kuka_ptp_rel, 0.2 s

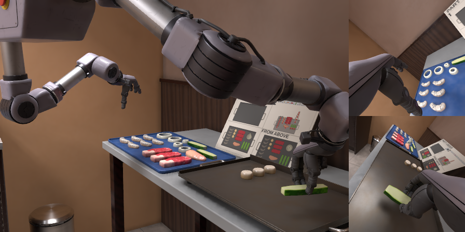R joints -2 55 76 92 -66 -74, 393 -546 946, 1 0 -100, 62 79 0, 23, tips 15 28 124, 22 65 125, 5 66 125, -12 43 55, -28 40 51. L joints -3 2 125 157 62 -166, 513 236 1088, 39 28 -88, -86 -23 -45, 96, tips 15 12 123, 26 -105 124, 5 -106 125, -16 -106 122, -40 -102 103. Torso joints 622. Base. Camera -418 -838 1261, 74 66 -17, 67 -75 0

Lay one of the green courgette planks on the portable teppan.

R: PTP_REL {A1 2.86, A2 -0.30, A3 -6.14, A4 0.85, A5 -7.06, A6 -10.84}
R: GRIP(8.4)
